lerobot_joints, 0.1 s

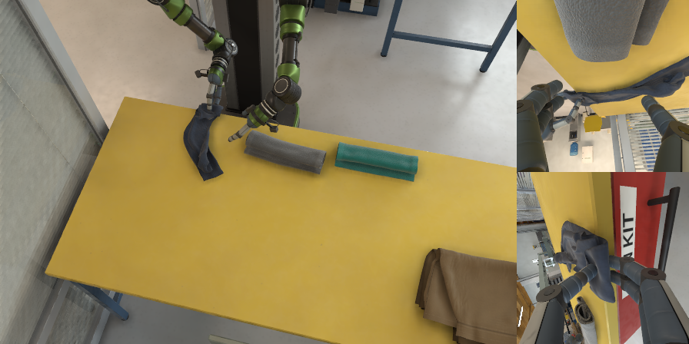R joints -89 -10 54 -94 -94 -44, 308 -37 807, 83 0 -56, -56 0 -83, 11, tips 0 -16 147, 12 12 147, -12 13 147. L joints 8 -14 93 59 -53 144, 411 108 875, -3 -62 -79, 97 -21 13, 105, tips 0 62 146, 12 -60 147, -12 -60 146. Torso joints 779. Base. Camera 1323 444 2328, -45 -14 -88, -24 97 -3
{"right_j1.pos": -89.2, "right_j2.pos": -9.9, "right_j3.pos": 54.1, "right_j4.pos": -94.5, "right_j5.pos": -93.8, "right_j6.pos": -44.3, "right_grip.pos": 9, "right_thumb_x.pos": 0.0, "right_thumb_y.pos": -15.9, "right_thumb_z.pos": 146.6, "right_index_x.pos": 11.5, "right_index_y.pos": 12.2, "right_index_z.pos": 147.1, "right_middle_x.pos": -11.5, "right_middle_y.pos": 12.5, "right_middle_z.pos": 147.1, "left_j1.pos": 8.4, "left_j2.pos": -14.3, "left_j3.pos": 92.5, "left_j4.pos": 59.4, "left_j5.pos": -53.0, "left_j6.pos": 144.2, "left_grip.pos": 83, "left_thumb_x.pos": 0.0, "left_thumb_y.pos": 61.8, "left_thumb_z.pos": 145.5, "left_index_x.pos": 11.5, "left_index_y.pos": -60.4, "left_index_z.pos": 146.5, "left_middle_x.pos": -11.5, "left_middle_y.pos": -60.4, "left_middle_z.pos": 146.5, "t1.pos": 778.9, "forward.pos": 0.0, "left.pos": 0.0, "turn_left.pos": 0.0}

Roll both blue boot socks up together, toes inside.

{"right_j1.pos": -88.7, "right_j2.pos": -10.6, "right_j3.pos": 55.7, "right_j4.pos": -94.9, "right_j5.pos": -93.3, "right_j6.pos": -45.1, "right_grip.pos": 0, "right_thumb_x.pos": 0.0, "right_thumb_y.pos": -7.9, "right_thumb_z.pos": 145.5, "right_index_x.pos": 11.5, "right_index_y.pos": 6.2, "right_index_z.pos": 147.1, "right_middle_x.pos": -11.5, "right_middle_y.pos": 6.5, "right_middle_z.pos": 147.1, "left_j1.pos": 8.4, "left_j2.pos": -14.3, "left_j3.pos": 92.6, "left_j4.pos": 59.4, "left_j5.pos": -53.0, "left_j6.pos": 144.3, "left_grip.pos": 84, "left_thumb_x.pos": 0.0, "left_thumb_y.pos": 62.4, "left_thumb_z.pos": 145.8, "left_index_x.pos": 11.5, "left_index_y.pos": -60.8, "left_index_z.pos": 146.3, "left_middle_x.pos": -11.5, "left_middle_y.pos": -60.7, "left_middle_z.pos": 146.3, "t1.pos": 778.8, "forward.pos": -0.1, "left.pos": 0.0, "turn_left.pos": 0.0}
